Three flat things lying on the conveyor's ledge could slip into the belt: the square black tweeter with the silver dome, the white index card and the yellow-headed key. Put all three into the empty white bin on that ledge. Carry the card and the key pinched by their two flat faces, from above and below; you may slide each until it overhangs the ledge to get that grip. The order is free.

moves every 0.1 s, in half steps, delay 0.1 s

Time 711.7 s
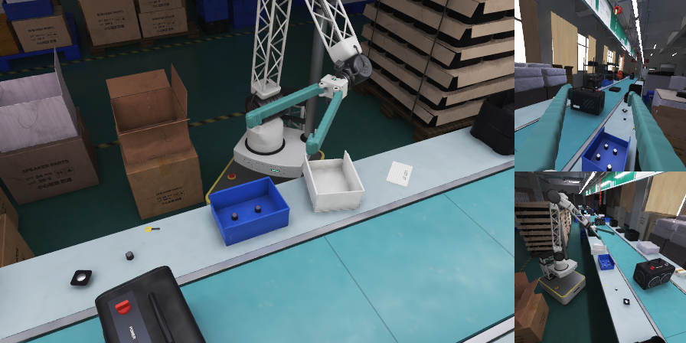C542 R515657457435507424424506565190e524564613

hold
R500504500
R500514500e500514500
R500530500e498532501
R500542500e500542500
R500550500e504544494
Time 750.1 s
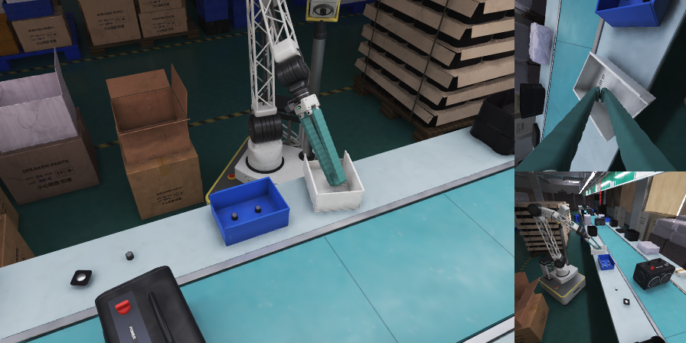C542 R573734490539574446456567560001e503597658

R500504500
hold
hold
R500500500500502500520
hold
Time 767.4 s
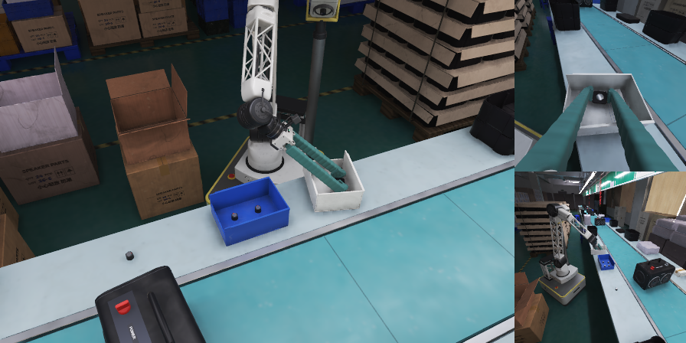C542 R578738494574567494492500400049e509595606

hold
hold
hold
hold
hold
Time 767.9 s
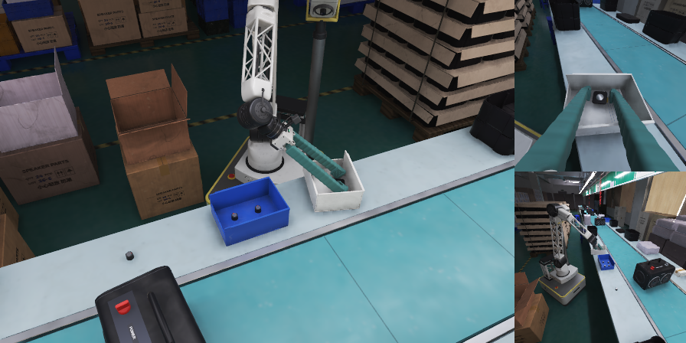C542 R578738494574567494492500400066e509595606

R500494500
R497484499
R493466499
R487446500
R483428501
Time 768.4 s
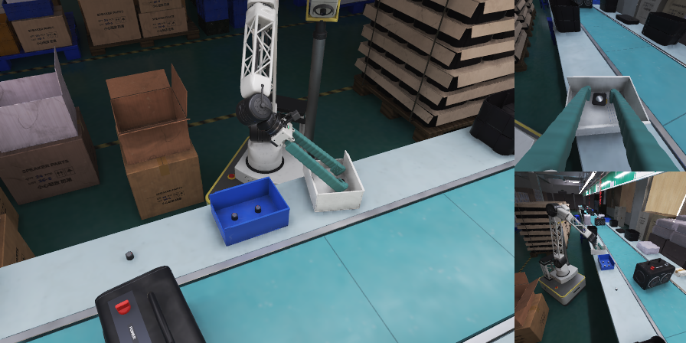C542 R577732494574567494492500400066e509595608

R480412500
R480402500499500498503
R480398500
R478396499501500497515
R475396498
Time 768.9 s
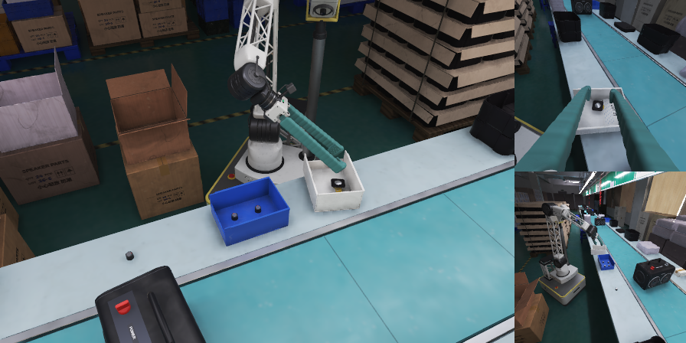C542 R571707494574567494492500400066e510594620

R473400499501498497532
R474402501
R474410501499500498534
R476418505
R478434506501500497522
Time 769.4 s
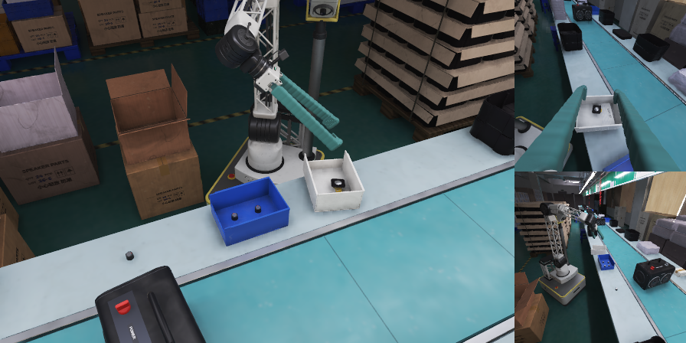C542 R564681494573568494492499400099e511594626

R484456503
R492476502
R498490501
hold
hold
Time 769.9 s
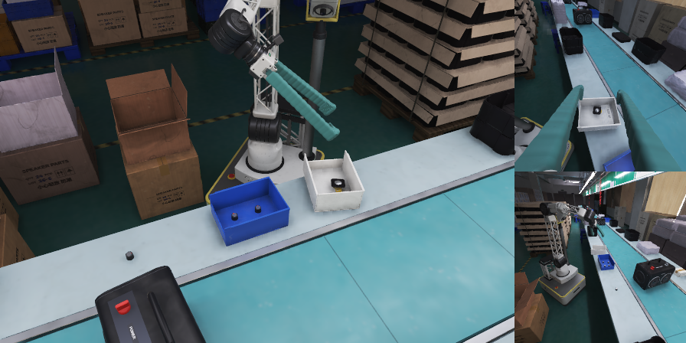C542 R561673495574567494492500400116e511594627

hold
hold
hold
hold
hold
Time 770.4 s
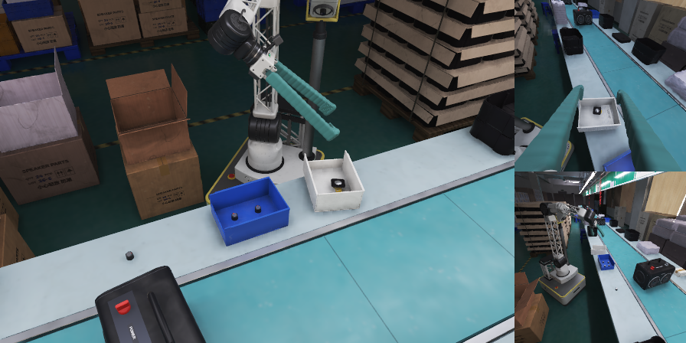C542 R561673495574567494492500400116e511594627

hold
hold
hold
hold
hold
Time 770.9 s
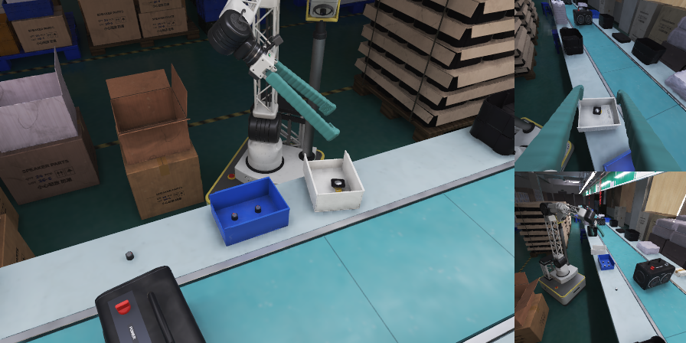C542 R561673495574567494492500400116e511594627

done
